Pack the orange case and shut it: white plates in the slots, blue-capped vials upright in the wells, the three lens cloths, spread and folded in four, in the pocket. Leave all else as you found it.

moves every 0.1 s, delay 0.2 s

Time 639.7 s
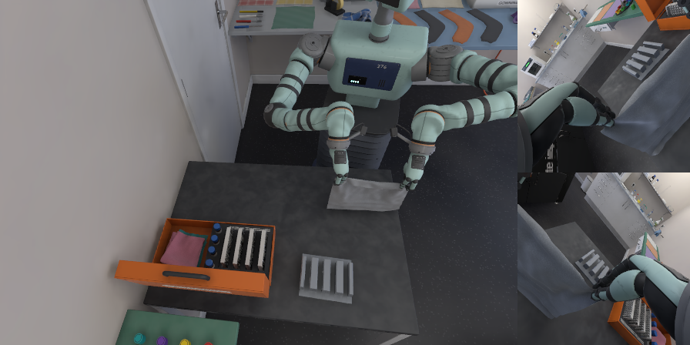C554 R545699378500600500494500400000t513533606i518543606m503542606e500690448 L593699371501600501523499597000t511465606i519458605m502459607e672644408

R502484475499499500500 L502484476499498500500
R501488473 L501488474
R500493471 L500493473
R500498471 L500497472
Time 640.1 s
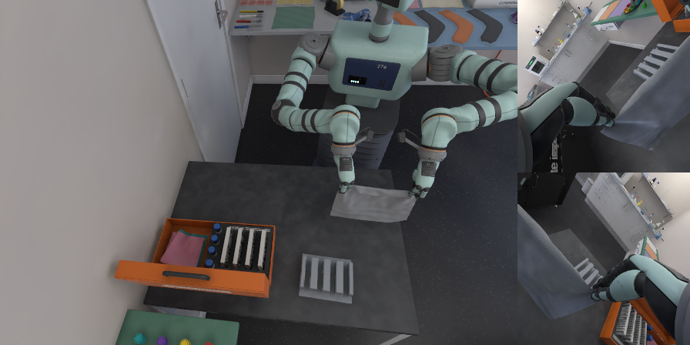C554 R546693366500600501496501400000t513533606i518543606m503542606e508682443 L594693359500600501520499598000t511465606i519458605m502459607e669644408

R500501471 L500500472
R499501474 L500502475
R499501478 L500502479
R499501484 L500501484
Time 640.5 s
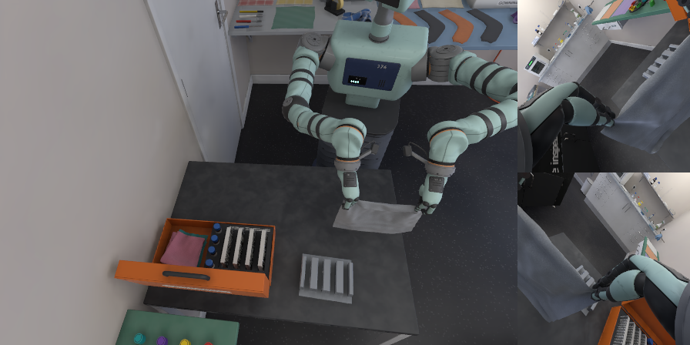C554 R546693354500600501496501400000t513533606i518543606m503542606e515677440 L594693348500600501521499598000t511465606i519458605m502459607e666646406

R499500490 L499500490
R499500496 L499499496
hold
R499498502
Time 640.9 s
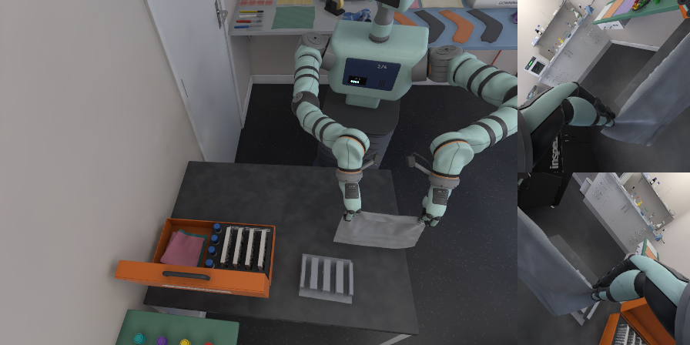C554 R546694347500600500496500400000t513533606i518543606m503542606e523671438 L594694341500600500520500598000t511465606i519458605m502459607e662649404

hold
hold
hold
hold
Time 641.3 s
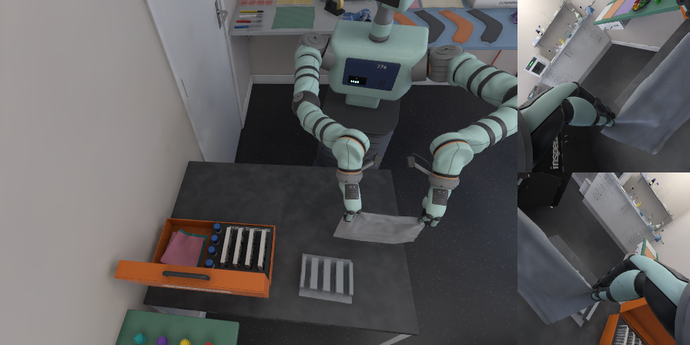C554 R546694347500600500496500400000t513533606i518543606m503542606e523671438 L594694341500600500520500598000t511465606i519458605m502459607e663649404

R499499503
R499499504 L499497502
R499498504
L499498502
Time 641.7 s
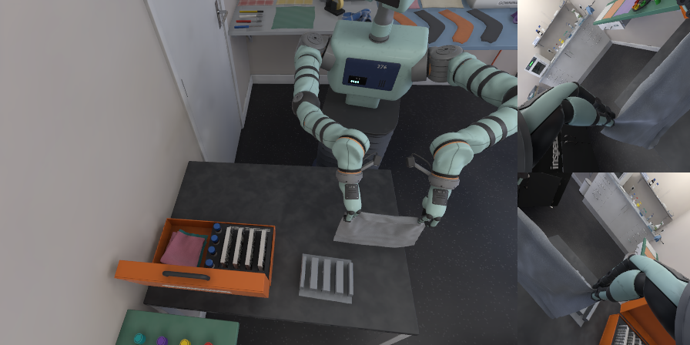C554 R546694347500600500496500400000t513533606i518543606m503542606e523671438 L594694341500600500520500598000t511465606i519458605m502459607e663649404

hold
hold
hold
hold
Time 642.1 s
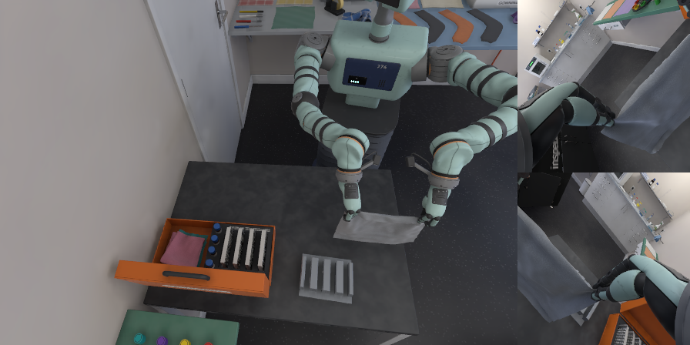C554 R546694347500600500496500400000t513533606i518543606m503542606e522671438 L594694341500600500520500598000t511465606i519458605m502459607e662649404

hold
hold
hold
hold
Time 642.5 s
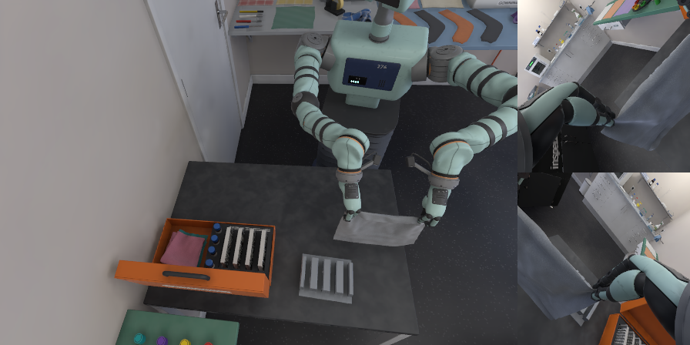C554 R546694347500600500496500400000t513533606i518543606m503542606e522671438 L594694341500600500520500598000t511465606i519458605m502459607e662649404

hold
hold
hold
hold
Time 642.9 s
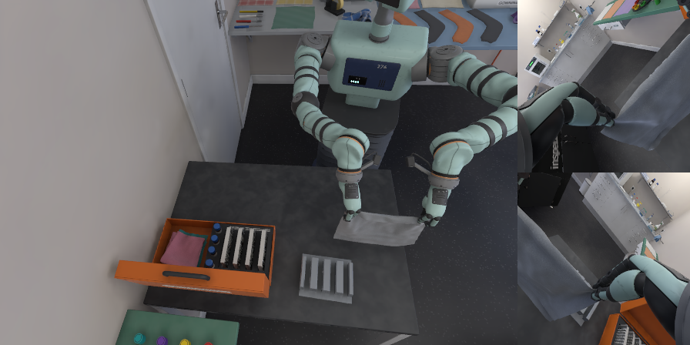C554 R546694347500600500496500400000t513533606i518543606m503542606e522671438 L594694341500600500520500598000t511465606i519458605m502459607e662649404

hold
R499499502 L500499502
R499505500 L499504500
R499511500 L499511499e494504497
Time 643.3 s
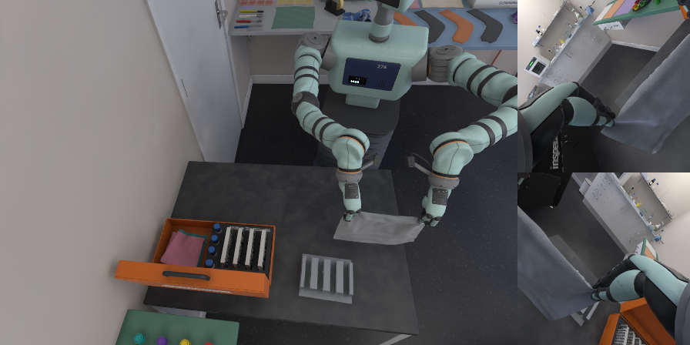C554 R546694347500600500496500400000t513533606i518543606m503542606e522671438 L594694341500600500521500598000t511465606i519458605m502459607e663649404

R499517503 L500518502
R500521509 L501521508
R501518519 L501517518
R502512527 L502511526
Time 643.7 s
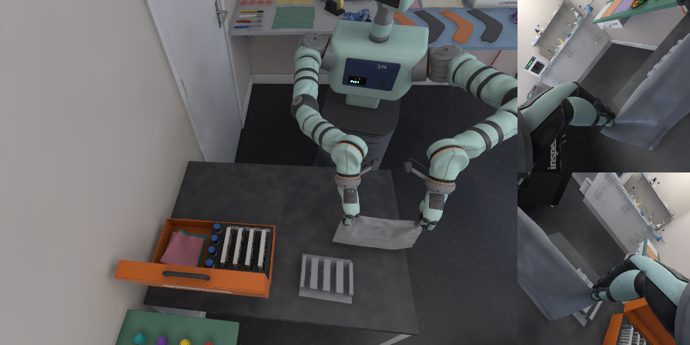C554 R546702347500600500495500400000t513533606i518543606m503542606e521677438 L594702341500600500520500598000t511465606i519458605m502459607e663651404

R501509530 L503509530
R502509530 L502509530
R503510530 L502509529501500500500
R502510529 L503510528
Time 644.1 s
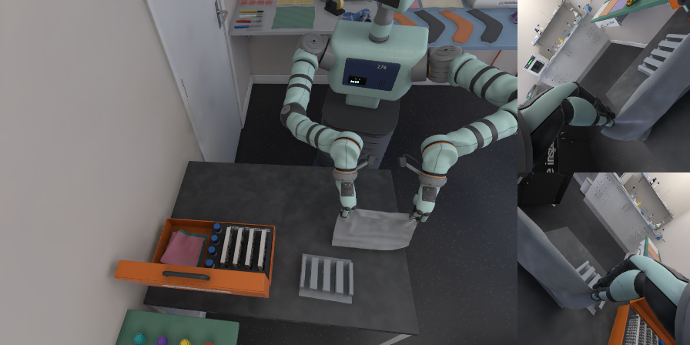C554 R547707359500600499496499400000t513533606i518543606m503542606e511688443 L595707353500600499520501598000t511465606i519458605m502459607e669651405

R502512527 L503512527
R502514526 L503514527
R502516526 L502516525
R501518524 L502518524
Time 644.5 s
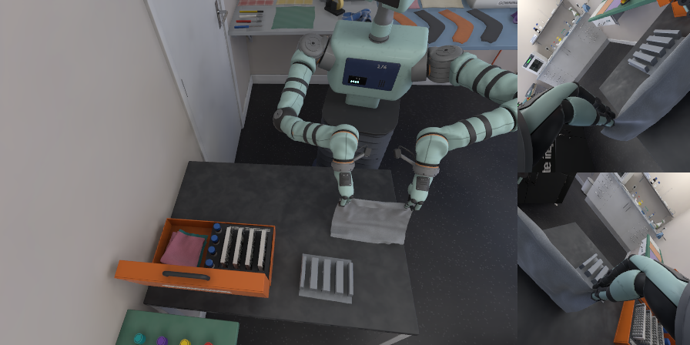C554 R548713371500600499495499400000t513533606i518543606m503542606e505697448 L597713365500600500520500598000t511465606i519458605m502459607e673652407

R501519523 L502519523
R502519522 L502519522
R502520522 L502520522
R502521521 L502521522e496509497
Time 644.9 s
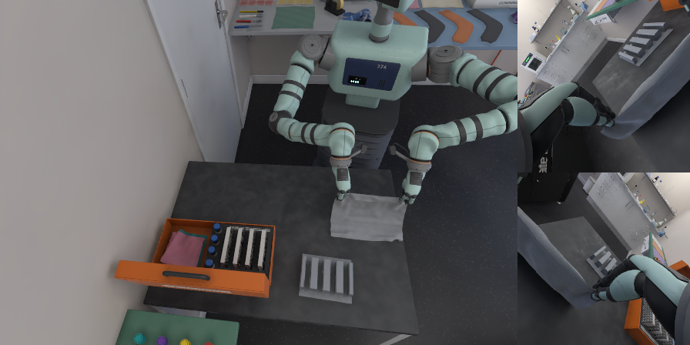C554 R549721379500600499495499400000t513533606i518543606m503542606e502703453 L598721373500600500520500598000t511465606i519458605m502459607e674654406

R502521520 L501521521
R501522520 L501521520
R501521520 L502521519
R502522520e496511516 L502522520
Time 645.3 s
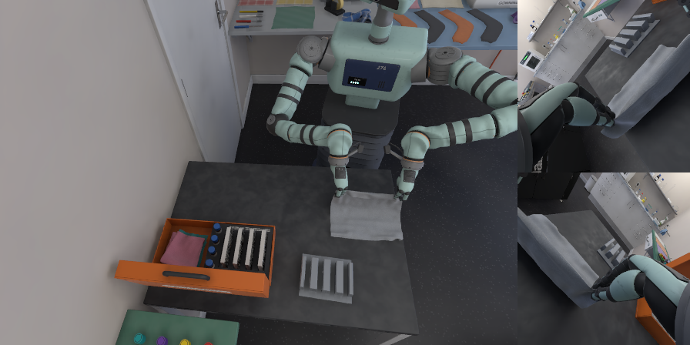C554 R550732389500600499495499400000t513533606i518543606m503542606e499714460 L599732383500600500521500598000t511465606i519458605m502459607e673660405

R502521520 L502522520
R502521519 L502521520
R501520517 L502520518
R501517515 L501516515
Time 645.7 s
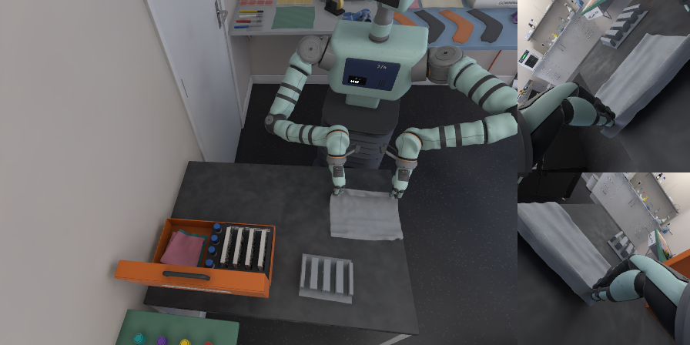C554 R551742398500600499496499400000t513533606i518543606m503542606e497719468 L600742392500600500521500598000t511465606i519458605m502459607e672667404

R501512512 L501512512
R501508509 L501508509
R501503505
hold
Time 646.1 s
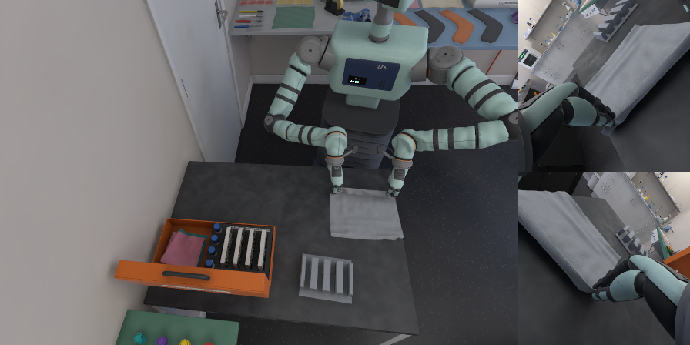C554 R552749403500600500496500400000t513533606i518543606m503542606e497723473 L600749397500600500520500598000t511465606i519458605m502459607e671672404

L500499501
hold
hold
L500498501
hold
R500499500 L501498500
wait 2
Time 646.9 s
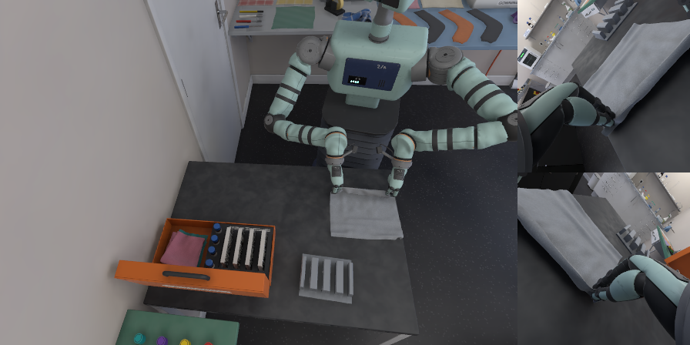C554 R552749403500600500496500400000t513533606i518543606m503542606e497723473 L600749397500600500521500598000t511465606i519458605m502459607e671672404

R500498501
hold
Rt502523491i498486494m501494496 L500499502t504477491i497512494m502507495
R500499502t500507497i499500499m501505499 Lt502494497i499499499m501495498
R500498502t500488499i500515500m500519501 L500498502t501513499i499483501m500484499
R500496502t500485499i501518500m501520500 L500496502t500520499i498480500m500483499
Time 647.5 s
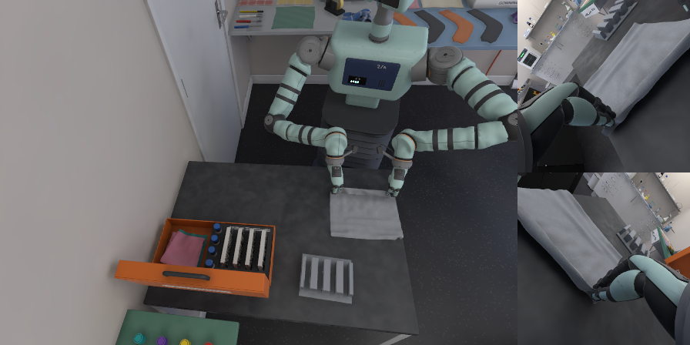C554 R552749403500600500496500400000t513533606i517545606m503544606e497723473 L601749397500600500520500598000t513464605i522458606m503457607e671672404

R500495502t500479498i500518499m500518499 L500495502t501524499i499481499m500486499
R500495502t500487499i500510499m500508498 L500495502t500514499i498489499m500489499
R500495502t500494499m500502499 L500495502t500506500i498496500m500494500
R500495502t500499500 L500495502t500501500
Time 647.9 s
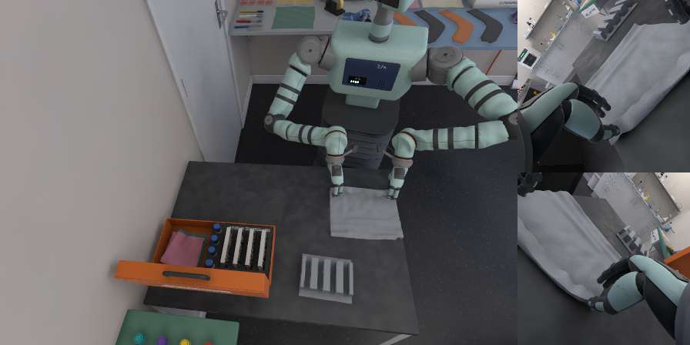C554 R552748403500600500496500400035t513516604i518563605m503564605e497723473 L601748397500600500520500598034t513484604i519437605m503440605e671672404

R500495501 L500495502
R500495501 L500495501
R500495502 L500495501
R500495502 L499495502
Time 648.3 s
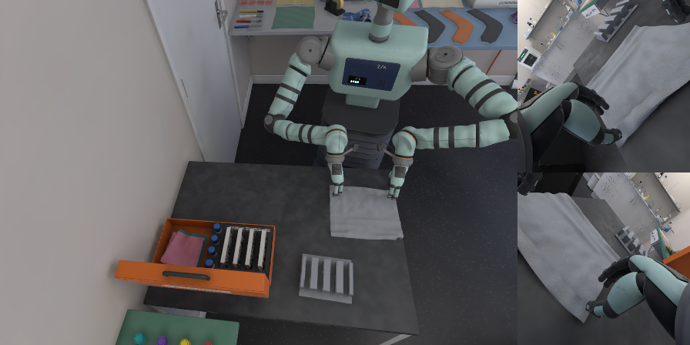C554 R552746403500600500495500400036t513515604i518564605m503564605e497723472 L601746397500600500520500598037t513486604i517436606m503436605e672671404

R500496501 L499496502
R500497501 L500497501
hold
R500498501 L500498501
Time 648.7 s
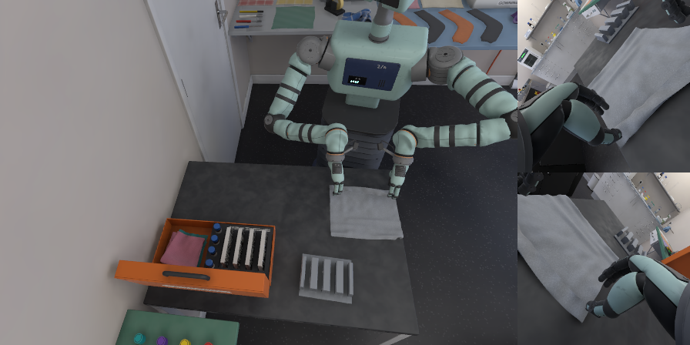C554 R552745403500600500496500400036t513515604i518564605m503564605e497722472 L601745398500600500520500598037t513485604i517436606m503436605e671670404

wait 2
R500499497t500501500i500498500m500499500 L500499497t500499500i500501500m500501500
R500499492t500504500 L501499492500499500500
R499500487499500500500t500501500i500499500 L501500487499498500500
R498501483t500504500i500498500m500499500 L502501483t500499500
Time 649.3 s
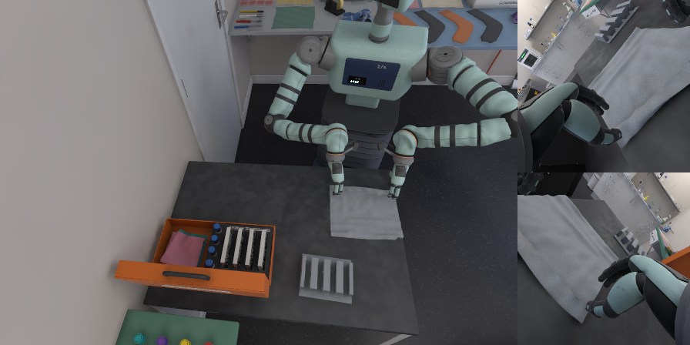C554 R552745402500600500496500400035t513515604i518563605m503563605e497722471 L601745396500600500520500598036t513485604i517437606m503437605e672670404

R498500482499501500500t500499500i500500501 L502501482499499500500e501496500
R499501482498501500500i500500501 L502501481498499501500
R499504484498501500500i500501500 L501504483498498501500
R500508487m500501500 L501508486499498500500
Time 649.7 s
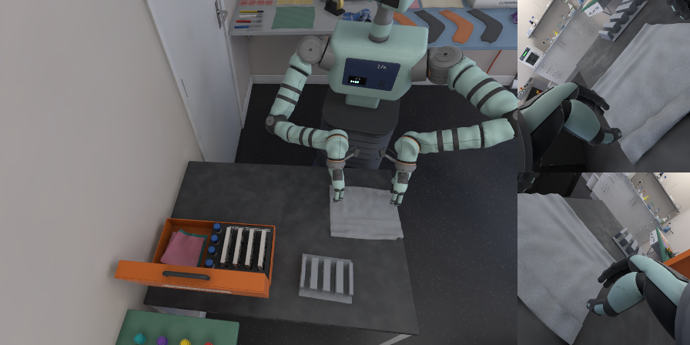C554 R551746394500600499495499400032t513518604i518562606m503562605e499720467 L601746388500600499518501598035t513484604i517437606m503437605e673669405

R500511492499501500500 L501511491
R500512497 L501512497500499500500
R500510500499501500500 L501509499
R500506500 L500506500
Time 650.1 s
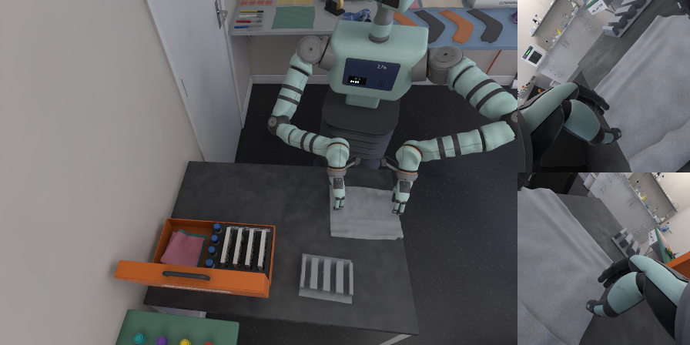C554 R551751389500600498493498400034t513516604i518563605m503563605e501720466 L602751383500600498516502599035t513484604i517437606m503437605e672672404

R500502500 L500502501
R500499501500500500500
hold
hold
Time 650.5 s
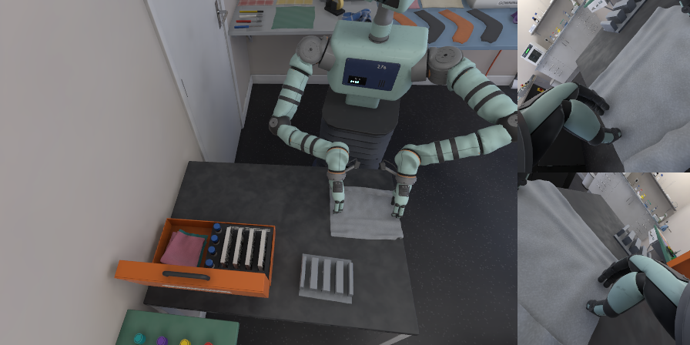C554 R551753388500600497493497400034t513516604i518563605m503563605e502721467 L602753382500600498515502599035t513484604i517437606m503437605e672674404

R500499501
R500500501 L500499501
R500501501 L500500501
R500501501
R500502501 L500500501
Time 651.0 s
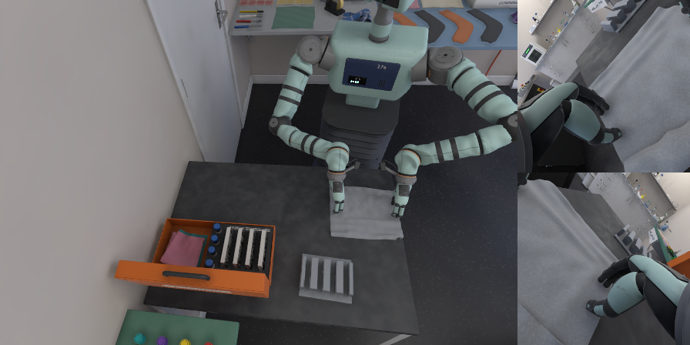C554 R551754388500600497493497400034t513516604i518563605m503563605e502721467 L602753382500600498515502599035t513484604i517437606m503437605e672674404

Rt500499501
R499502501 L499500501
hold
hold
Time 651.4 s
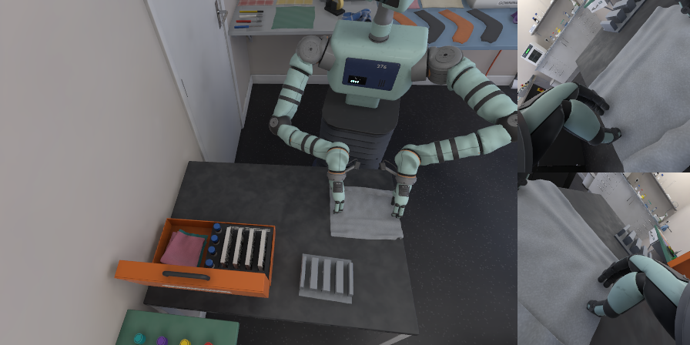C554 R552754388500600497493497400034t512517605i518563605m503563605e502721467 L602754382500600498515502599034t513484604i517437606m503437605e672674404

Rt501502500i500497500m500498500 Lt500498501i500503500m500503500
Rt501505500i500495500m500496500 Lt500496501i500506500m500505500
R499502501i500495500 L500501500t500496500m500505500
Ri500495500m500496500 L500501500t500494500i500506500m500506500
Rt500505500i500495500m500496500 Lt501493500i500506500m500506500
Ri500495500m500496500 Li500506500m500506500
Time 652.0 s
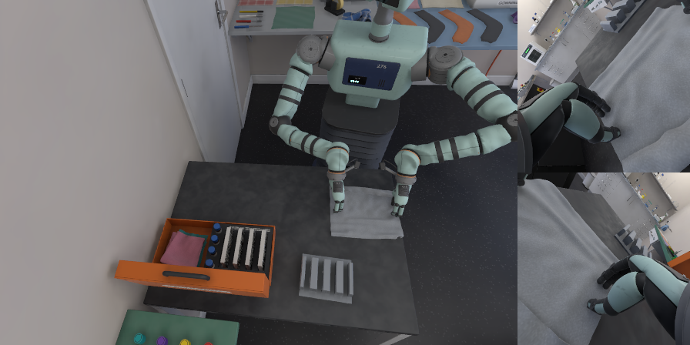C554 R551754389500600497493497400026t513519605i518558605m503559605e502721467 L602754383500600498516502599026t512481605i517443606m503442605e672674404

Rt500505500i500495500m500496500 L500500500t501494500i500506500m500506500
Rt500505500i500495500m500496500 Lt500494500i500506500m500506500
Rt500505500i500495500m500496501 Lt500494500i500506500m500506500
R499501500t500505500i500494500m500496501 Lt500494500i500507500m500506500
